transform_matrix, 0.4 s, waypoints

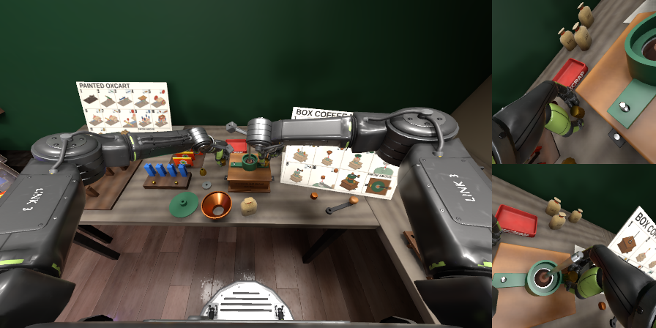R 545 -71 112, 0 0 -100, 87 -49 0, 19, tips 16 29 125, 24 62 125, 7 63 125, -10 40 66, -22 39 59. L 626 109 24, 0 0 -100, -94 34 0, 29, tips 15 -25 124, 24 -69 125, 7 -69 125, -10 -40 66, -21 -39 60. Base. Head 0 47. Camera 104 1 557, 69 0 -73, 0 -100 0
right matrix: 0.489 0.872 0.002 0.545 0.872 -0.489 -0.002 -0.071 -0.001 0.003 -1.000 0.112; gripper: 0.019; thumb: 0.016 0.029 0.125; index: 0.024 0.062 0.125; middle: 0.007 0.063 0.125; ring: -0.010 0.040 0.066; little: -0.022 0.039 0.059
left matrix: -0.337 -0.942 0.001 0.626 -0.942 0.337 0.004 0.109 -0.004 0.001 -1.000 0.024; gripper: 0.029; thumb: 0.015 -0.025 0.124; index: 0.024 -0.069 0.125; middle: 0.007 -0.069 0.125; ring: -0.010 -0.040 0.066; little: -0.021 -0.039 0.060
base: 0.000 0.000 0.000
head: 0.004 0.813

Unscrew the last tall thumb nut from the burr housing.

right matrix: -0.365 0.931 0.001 0.545 0.931 0.365 -0.005 -0.072 -0.005 0.000 -1.000 0.112; gripper: 0.002; thumb: 0.015 0.041 0.121; index: 0.023 0.058 0.123; middle: 0.006 0.056 0.123; ring: -0.010 0.040 0.060; little: -0.020 0.040 0.056
left matrix: -0.337 -0.942 0.001 0.626 -0.942 0.337 0.004 0.109 -0.004 0.001 -1.000 0.023; thumb: 0.016 -0.025 0.124; ring: -0.010 -0.041 0.065
